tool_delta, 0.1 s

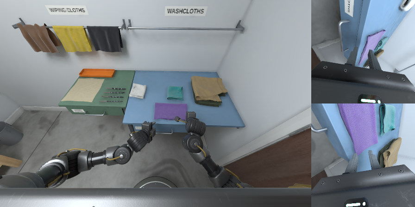R 211 639 408, 8 69 71, 2 -72 70, 32. L -14 653 353, 35 59 72, 1 -78 63, 31. Base. Head 0 50. Camera 1505, 0 77 64, 100 0 0

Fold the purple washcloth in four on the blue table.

R500500500 L507459489496490502500 B500500500 E501500
